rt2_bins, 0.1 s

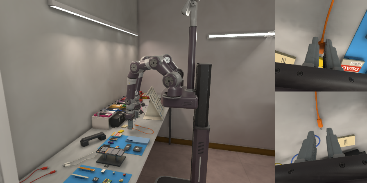R 386 -40 880, 0 0 -100, 27 96 0, 25. L 391 93 841, 0 0 -100, 0 100 0, 14. Base. Camera -40 1366 1408, 27 -94 -20, -96 -27 -1

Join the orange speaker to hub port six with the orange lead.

0 125 128 116 128 128 130 188 128 128 128 128 128 128 255 128 128 128
